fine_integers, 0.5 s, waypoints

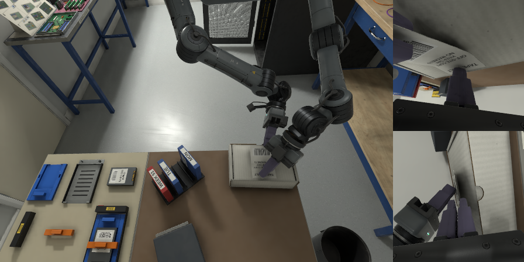R 588 79 91, 90 -31 -30, -31 2 -95, 7. L 687 49 84, 39 -52 -76, 80 60 0, 0. Base. Camera 940 -117 710, -56 -7 -82, 0 100 -9
58799,7913,9051,-13003,16670,-12974,695,68676,4916,8437,11065,22103,-4096,0,0,0,0

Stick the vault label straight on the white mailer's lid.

57075,8410,9607,-13004,16682,-12957,1331,68662,4928,8250,11066,22123,-4081,33,-28,-91,-3
